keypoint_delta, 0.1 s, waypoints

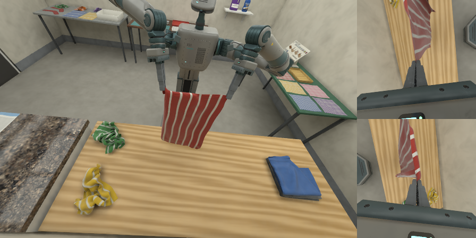R -33 400 512, 15 91 -39, -32 -32 -89, 3. L 291 401 490, -16 92 -36, 7 37 93, 2. Base. Camera 1752, 8 77 63, 99 -11 0

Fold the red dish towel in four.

R500499500500502506498499498 L500500502499497494499500502 B501500500
